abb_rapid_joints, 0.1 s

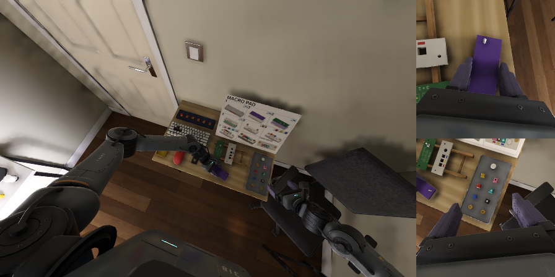R joints 0 82 -48 126 -12 -25 -113, 361 -299 187, 51 30 -81, 51 -86 0, 94. L joints 47 28 -97 79 -36 5 -156, 350 4 34, -16 -62 -77, -97 25 0, 49. Torso joints 634. Base. Camera 213 19 901, 34 12 -93, 34 -94 0
T_ROB_R: MoveAbsJ [0.2,82.3,-48.1,126.3,-12.1,-24.9,-112.7], vmax, fine, tool0;
T_ROB_R: g_MoveTo 94.0;
T_ROB_L: MoveAbsJ [46.8,27.7,-96.6,78.6,-35.6,5.2,-155.8], vmax, fine, tool0;
T_ROB_L: g_MoveTo 48.8;
Set_torso [634.2];
Set_base [0.0,0.0,0.0];

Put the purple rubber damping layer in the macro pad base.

T_ROB_L: MoveAbsJ [46.8,27.7,-96.6,78.7,-35.6,5.2,-155.8], vmax, fine, tool0;
T_ROB_L: g_MoveTo 59.8;
